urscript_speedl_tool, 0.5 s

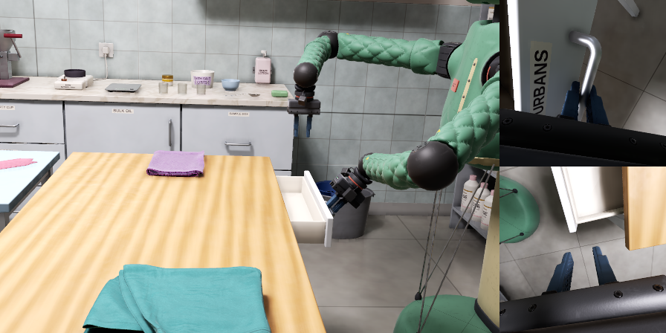R 205 469 2047, 0 100 0, -100 0 -6, 31. L 281 676 1810, -64 77 -3, 76 64 5, 12. Base. Camera 1375, 1 28 96, 100 -4 0

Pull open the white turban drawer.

speedl(in_tool([0.000, 0.000, 0.000, 0.00, 0.00, 0.00]), a=5) # right
rq_move(182) # right
speedl(in_tool([0.000, 0.054, -0.045, 0.00, 0.00, 0.00]), a=5) # left
rq_move(255) # left
set_base([0.000, 0.000, 0.000])
